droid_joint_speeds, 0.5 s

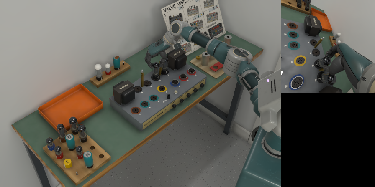R joints 79 53 -73 38 109 -67 -54, 655 -470 141, -1 0 -100, 85 53 -1, 27, tips 15 24 124, 24 66 125, 6 64 124, -11 43 56, -22 42 51. Torso joints 673. Base. Camera 102 646 1175, 35 -62 -70, -87 -49 0

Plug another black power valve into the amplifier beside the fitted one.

[0.03, 0.03, 0.00, 0.06, -0.03, -0.02, 0.04, 0.88, -0.006, -0.034, 0.016, 0.002, 0.019, 0.006, 0.000, 0.015, 0.007, 0.000, 0.000, 0.000, 0.000, 0.000, 0.000, -0.001, 0.000, 0.000, 0.000]
